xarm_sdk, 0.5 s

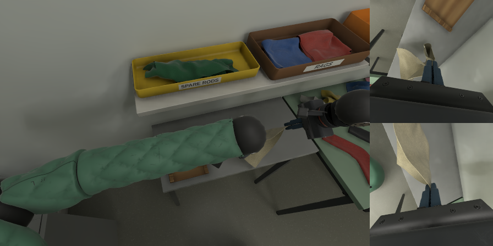R 648 -203 212, 36 18 -92, 93 -4 36, 2. L 641 19 213, 36 -16 -92, 87 40 28, 2. Base. Camera 417 211 748, 52 -9 -85, -21 -98 -3
right.set_servo_cartesian([647.7, -202.7, 212.0, 158.6, -10.5, 91.9])
right.set_gripper_position(14)
left.set_servo_cartesian([640.7, 19.2, 213.3, 163.2, 16.5, 109.5])
left.set_gripper_position(17)
base.move(0.0, 0.0, 0.0)

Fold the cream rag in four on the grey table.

right.set_servo_cartesian([672.9, -203.5, 157.9, 153.6, -9.0, 92.0])
right.set_gripper_position(3)
left.set_servo_cartesian([665.7, 20.1, 159.6, 157.4, 16.8, 108.5])
left.set_gripper_position(3)
base.move(-0.1, 0.0, 0.0)
